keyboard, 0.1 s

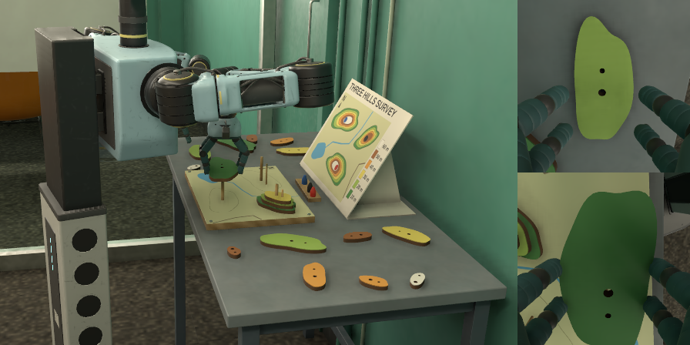R -72 590 1679, 0 100 0, -100 0 -10, 66, tips 19 -40 131, 19 43 131, -19 42 131, -19 -39 131. L -167 644 2109, 0 100 0, -98 0 -22, 56, tips 19 36 131, 19 -36 131, -19 -36 131, -19 35 131. Base. Camera 1521, 1 34 94, 100 -3 0

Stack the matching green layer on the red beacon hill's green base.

R> d1 f2 x15 L> z14 thumb 0 11 0 index 0 -9 0 middle 0 -11 0 ring 0 11 0
